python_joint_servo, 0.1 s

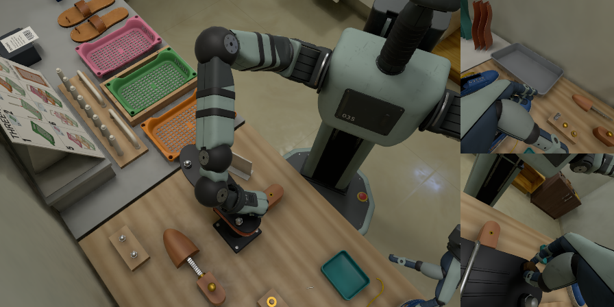R joints 136 30 29 94 17 -67 -128, 453 -168 187, 1 0 -100, -54 84 -1, 5, tips 11 28 104, 13 52 105, 6 38 52, -9 36 47. L joints 145 50 65 111 57 -8 36, 530 156 355, 24 -75 -61, -78 -53 33, 81, tips 13 10 103, 18 -89 104, 3 -89 105, -11 -90 102. Torso joints 675. Base. Camera 775 -75 1093, -43 -21 -88, -43 90 0
right.servo_j([2.378, 0.516, 0.504, 1.641, 0.297, -1.162, -2.236])
right.gripper.move(0.005)
right.move_thumb(0.011, 0.028, 0.104)
right.move_index(0.013, 0.052, 0.105)
right.move_middle(0.006, 0.038, 0.052)
right.move_ring(-0.009, 0.036, 0.047)
left.servo_j([2.526, 0.878, 1.127, 1.943, 0.997, -0.145, 0.628])
left.gripper.move(0.081)
left.move_thumb(0.013, 0.010, 0.103)
left.move_index(0.018, -0.089, 0.104)
left.move_middle(0.003, -0.089, 0.105)
left.move_ring(-0.011, -0.090, 0.102)
torso.move(0.675)
base.move(0.000, 0.000, 0.000)

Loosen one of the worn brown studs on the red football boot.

right.servo_j([2.362, 0.255, 0.345, 1.513, 0.158, -1.419, -2.589])
right.gripper.move(0.000)
right.move_thumb(0.013, 0.038, 0.101)
right.move_index(0.015, 0.037, 0.100)
left.servo_j([2.527, 0.878, 1.127, 1.944, 0.998, -0.146, 0.629])
